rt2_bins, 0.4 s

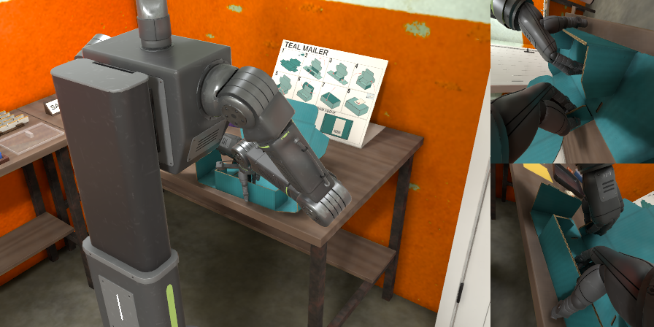R 346 9 18, -5 -4 -100, 82 58 -6, 76, tips 12 -5 104, 18 84 105, 3 83 105, -10 84 102, -23 83 88. L 440 105 48, 62 6 -78, -10 100 -1, 0, tips 12 -33 103, 18 -43 105, 3 -44 104, -10 -45 103, -23 -41 92. Base. Camera -688 -763 879, 69 51 -51, 58 -81 -3

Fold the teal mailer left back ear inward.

0 128 128 128 128 128 128 12 128 128 128 128 128 128 128 128 128 128 128 128 128 128 128 118 128 121 134 72 128 255 128 128 128 128 128 128 128 128 128 128 128 128 128 128 128 128 128 128
